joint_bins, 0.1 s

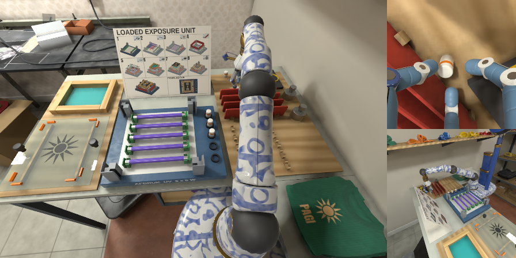R joints 9 56 -10 36 7 91 49, 658 -135 57, -5 -1 -100, 44 -90 -1, 38, tips 0 -27 146, 24 14 146, -23 14 146. Torso joints 364. Base. Head -5 53. Camera 14 145 580, 60 -5 -80, -9 -100 0

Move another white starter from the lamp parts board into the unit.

127 125 128 138 128 121 128 35 128 128 128 128 128 128 128 128 128 128 128 128 128 128 128
